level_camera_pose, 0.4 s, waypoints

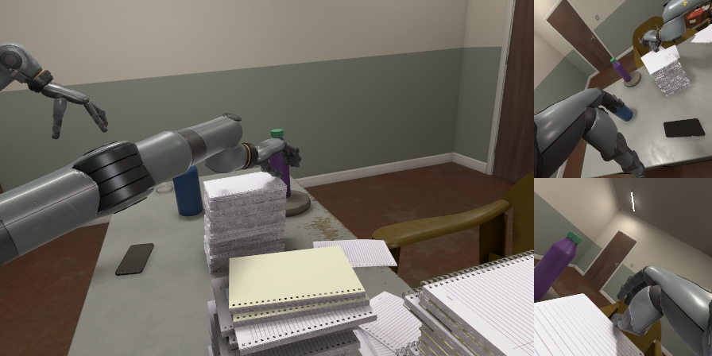R 22 316 964, 48 79 40, 62 -62 49, 26, tips 17 26 123, 25 68 124, 6 68 124, -15 68 121. L -521 171 977, 0 100 -1, -87 -1 -50, 96, tips 17 13 122, 29 -106 123, 6 -107 125, -18 -107 121. Camera 1300, -3 33 94, 100 8 0
R506579491548579540562438549026t500500500i500500500m500500500r500500500 L370543494500600499413499450096t500500500i500500500m500500500r500500500

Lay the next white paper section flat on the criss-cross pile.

R497579489547579539562438549026m500501500
